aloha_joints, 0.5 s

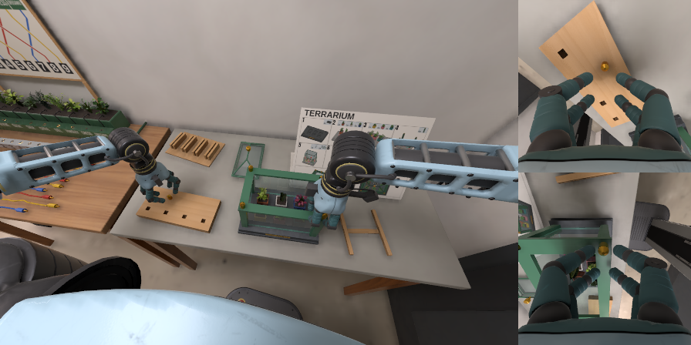R joints 99 35 -104 122 -89 79 79, 364 -76 181, 0 0 -100, -99 -12 0, 23, tips 19 -20 131, 19 19 131, -19 14 129, -19 -15 129. L joints 88 91 -110 116 -100 70 -3, 359 408 91, 0 0 -100, 87 -49 0, 30, tips 18 23 131, 19 -23 131, -19 -23 131, -19 23 131. Torso joints 763. Base. Head 15 53. Camera 125 21 634, 58 15 -80, 26 -97 0
[1.530, 1.592, -1.919, 2.031, -1.752, 1.221, -0.046, 0.27, 0.018, 0.023, 0.131, 0.019, -0.023, 0.131, -0.019, -0.023, 0.131, -0.019, 0.023, 0.131, 1.726, 0.615, -1.818, 2.122, -1.550, 1.370, 1.371, 0.20, 0.019, -0.020, 0.131, 0.019, 0.019, 0.131, -0.019, 0.014, 0.129, -0.019, -0.015, 0.129, 0.763, 0.000, 0.000, 0.000, 0.259, 0.925]

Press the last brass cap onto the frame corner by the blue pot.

[1.530, 1.593, -1.919, 2.035, -1.754, 1.222, -0.042, 0.26, 0.018, 0.023, 0.131, 0.019, -0.023, 0.130, -0.019, -0.024, 0.131, -0.019, 0.023, 0.131, 1.811, 0.804, -1.747, 2.188, -1.442, 1.472, 1.244, 0.22, 0.019, -0.021, 0.131, 0.019, 0.021, 0.131, -0.019, 0.020, 0.131, -0.019, -0.019, 0.131, 0.763, 0.000, 0.000, 0.000, 0.259, 0.925]
